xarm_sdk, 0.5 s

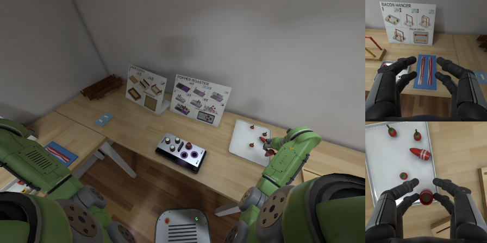R 412 -531 112, 30 -22 -93, -60 -80 0, 27, tips 19 -22 147, 18 22 147, -18 23 147, -18 -23 147. L 414 681 314, 35 74 -58, 91 -43 0, 40, tips 18 28 147, 18 -28 147, -18 -28 147, -18 28 147. Base. Camera 110 -4 741, 65 -3 -76, -5 -100 0
right.set_servo_cartesian([412.4, -531.3, 111.8, 180.0, -22.0, -36.9])
right.set_gripper_position(184)
right.move_thumb(18.7, -21.7, 146.6)
right.move_index(18.4, 21.6, 146.5)
right.move_middle(-18.4, 22.9, 146.6)
right.move_ring(-18.4, -22.8, 146.5)
left.set_servo_cartesian([413.8, 681.1, 313.7, 180.0, -54.9, 64.9])
left.set_gripper_position(268)
left.move_thumb(18.4, 27.9, 146.9)
left.move_index(18.4, -27.8, 146.7)
left.move_middle(-18.4, -27.8, 146.7)
left.move_ring(-18.4, 27.8, 146.7)
base.move(0.0, 0.0, 0.0)

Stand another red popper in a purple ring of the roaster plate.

right.set_servo_cartesian([451.3, -472.3, 122.2, 179.9, -19.3, -30.6])
right.set_gripper_position(185)
right.move_thumb(18.6, -21.6, 146.8)
right.move_index(18.4, 21.5, 146.4)
right.move_middle(-18.4, 19.5, 145.7)
right.move_ring(-18.4, -18.8, 146.5)
left.set_gripper_position(269)
left.move_thumb(18.4, 28.5, 146.9)
left.move_index(18.4, -28.1, 146.8)
left.move_middle(-18.4, -28.1, 146.8)
left.move_ring(-18.4, 28.1, 146.8)
base.move(-0.2, 0.0, 0.0)
